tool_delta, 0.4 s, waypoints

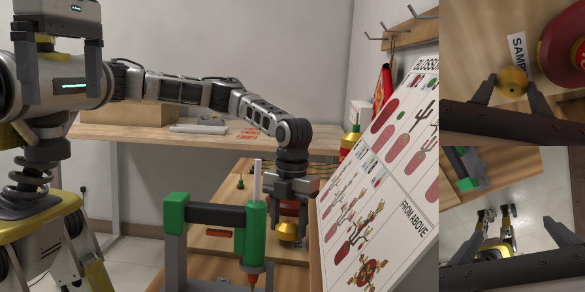R -206 39 530, 0 100 0, -33 0 -95, 110. L 157 340 794, 0 100 0, 78 0 -62, 55. Base. Camera 392, 0 20 98, 100 -2 0

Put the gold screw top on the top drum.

R500500500 L586473365500500445496
